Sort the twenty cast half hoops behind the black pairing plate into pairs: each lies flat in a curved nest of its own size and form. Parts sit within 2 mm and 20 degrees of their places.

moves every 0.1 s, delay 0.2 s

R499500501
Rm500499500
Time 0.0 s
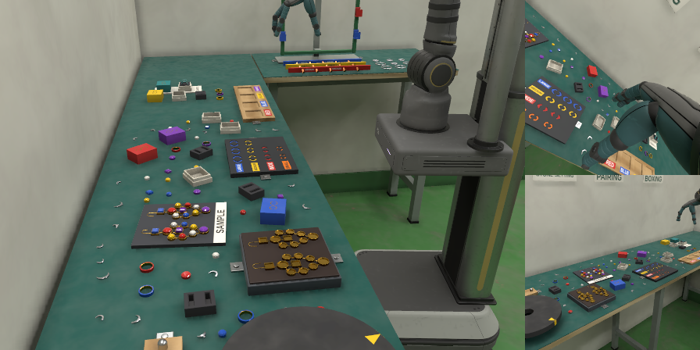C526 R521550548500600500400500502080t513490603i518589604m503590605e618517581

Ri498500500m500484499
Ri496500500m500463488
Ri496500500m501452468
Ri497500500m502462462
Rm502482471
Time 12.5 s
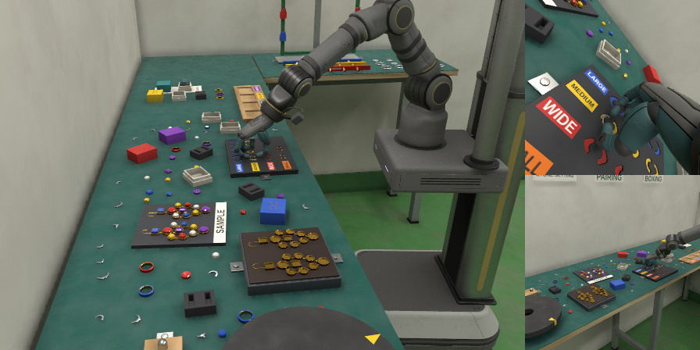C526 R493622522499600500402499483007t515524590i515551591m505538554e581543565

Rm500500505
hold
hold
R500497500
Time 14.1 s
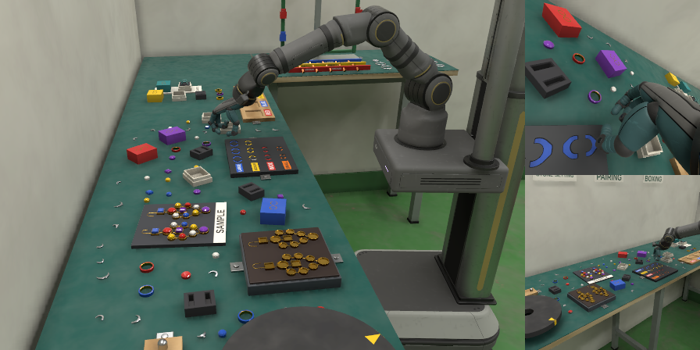C526 R471620557494599490417501556010t515523591i514555592m506537562e572550565

R478506538498523504500
R488504522499513503500
hold
hold
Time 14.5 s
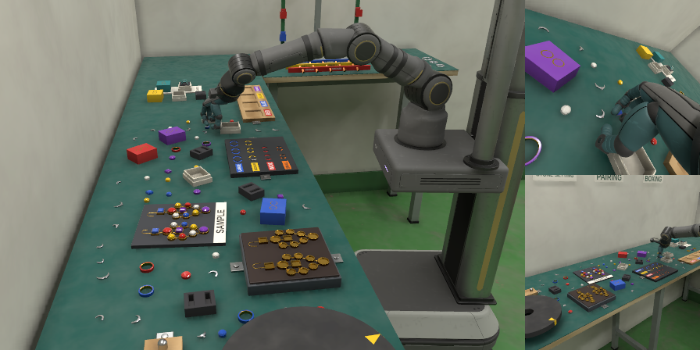C526 R461621573487599490442500581010t515523591i514555592m506537562e563561567

R499500501500501500500
hold
hold
hold
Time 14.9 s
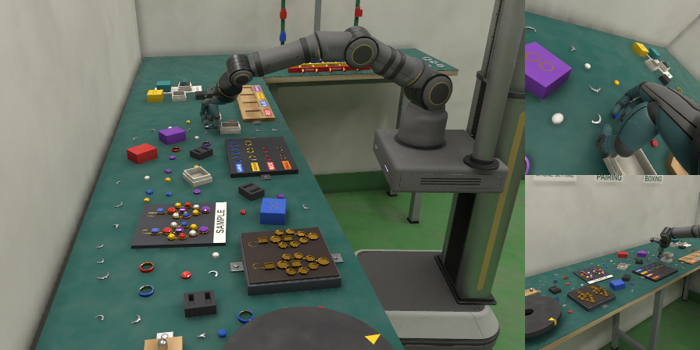C526 R460622575485598490445500583010t515523591i514555592m506537562e561563567

hold
R500500500
R498501499500501500500
R496502497500502500500
R495503497500503500500
R495503497
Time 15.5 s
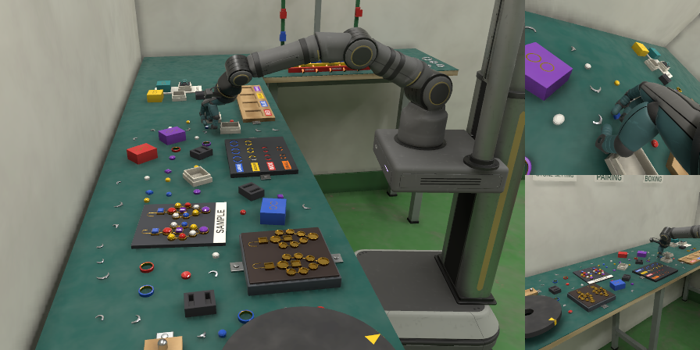C526 R460622574485598490445500584010t515523591i514555592m506537562e561564567

R495503497500502500500
R495503497500502500500
R496503498
R497503499
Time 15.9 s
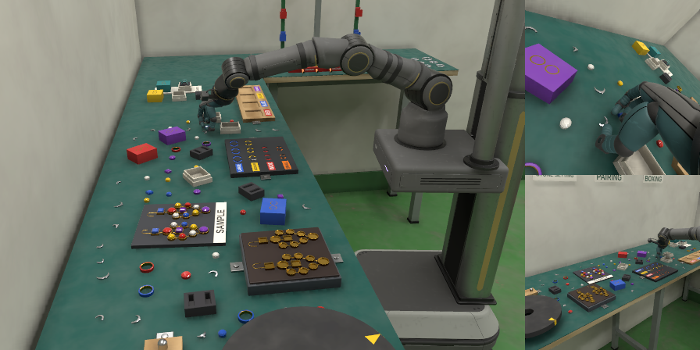C526 R458623573485599491448500585010t515523591i514555592m506537562e559568567

R499504500500501500500
R499504500
R500505500
R500505501
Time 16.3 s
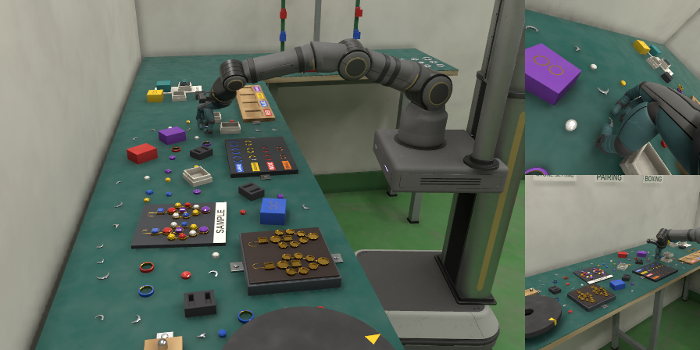C526 R457625573485599491449500586010t515523591i514555592m506537562e558571567

R500505501
R500499501
Ri500501500
hold
Rt499500500
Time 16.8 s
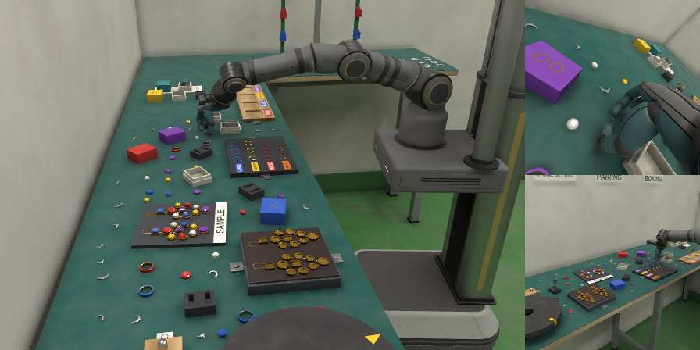C526 R457626573485599491449500586010t515523590i514555592m506537562e557572566

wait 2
Rt500501500i500499500
Rt501505500i501495500
hold
Ri500495500
Rt500502500i500495500
Ri500495500
